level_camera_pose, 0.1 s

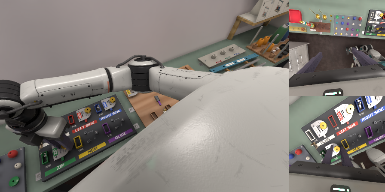R -273 477 160, 0 100 -1, 99 0 -13, 30. L -505 206 -144, 0 100 0, 74 0 67, 128. Base. Head -42 52. Camera 511, 0 79 61, 100 0 0
R432619290500600499599500487030 L374552214500600500574500567128 B500500500 E500500

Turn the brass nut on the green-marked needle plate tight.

R432619290500600499593500537030
